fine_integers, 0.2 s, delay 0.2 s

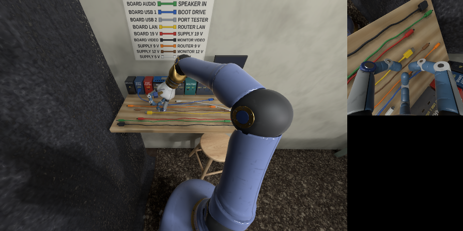R 493 241 54, 2 52 -85, 89 38 26, 17, tips 0 -16 132, 14 8 132, -14 8 133. Base. Head 0 44. Camera 22 151 439, 72 0 -69, 0 -100 0
49295,24092,5371,-14623,-23821,-6903,1677,0,-1644,13241,1402,829,13244,-1419,829,13257,0,0,0,-10,7667

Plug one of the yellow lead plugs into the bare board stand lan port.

48859,23666,4260,-13848,-23995,-7074,1638,0,-1653,13244,1325,770,13268,-1405,816,13257,18,0,-3,-13,7667
